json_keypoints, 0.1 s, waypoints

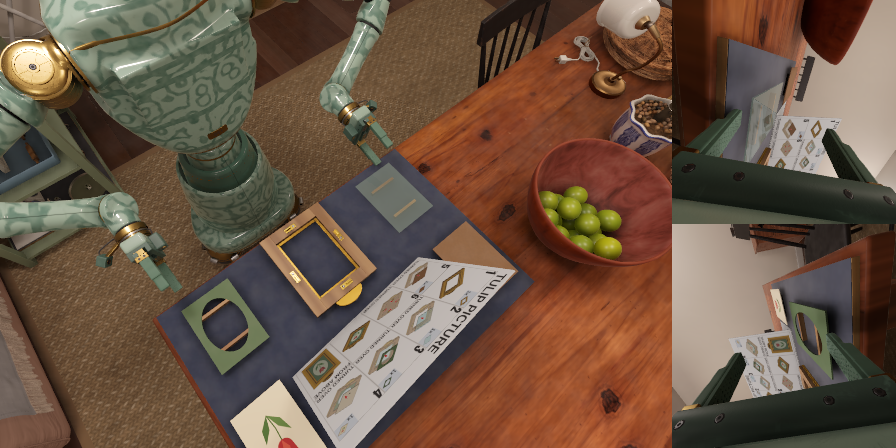R 462 -305 106, 97 1 -26, -26 0 -97, 101. L 479 316 76, 98 0 -21, 21 0 98, 101. Base. Camera 833 -159 886, -30 27 -91, 63 77 2
{"right": {"points": [346.0, -306.7, 136.8, 477.5, -305.5, 164.3, 446.3, -305.5, 47.4]}, "left": {"points": [361.4, 315.4, 101.0, 491.4, 315.5, 135.4, 466.4, 315.6, 17.0]}, "base": [0.0, 0.0, 0.000]}

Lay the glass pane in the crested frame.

{"right": {"points": [346.2, -307.4, 137.5, 477.6, -306.4, 165.4, 446.8, -305.6, 48.4]}, "left": {"points": [368.1, 315.9, 96.2, 497.7, 316.2, 131.4, 473.5, 315.8, 12.9]}, "base": [-0.3, 0.3, -0.001]}
